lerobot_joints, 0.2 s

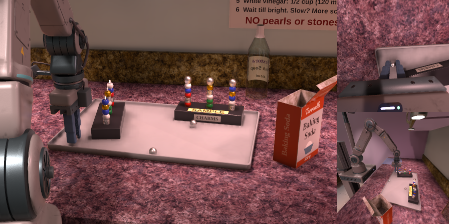R joints -14 29 -7 113 6 38 -83, 515 70 21, 0 0 -100, 100 -6 0, 16. Torso joints 544. Base. Camera -440 -298 494, 91 14 -39, 15 -99 -1
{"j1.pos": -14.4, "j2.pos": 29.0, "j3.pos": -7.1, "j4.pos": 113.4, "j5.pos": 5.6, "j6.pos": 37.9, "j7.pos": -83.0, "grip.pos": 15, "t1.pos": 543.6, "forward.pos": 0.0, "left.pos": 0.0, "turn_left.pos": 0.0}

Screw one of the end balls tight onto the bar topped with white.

{"j1.pos": -13.9, "j2.pos": 27.4, "j3.pos": -6.7, "j4.pos": 111.9, "j5.pos": 4.7, "j6.pos": 41.0, "j7.pos": -84.4, "grip.pos": 9, "t1.pos": 543.6, "forward.pos": 0.1, "left.pos": 0.0, "turn_left.pos": 0.0}
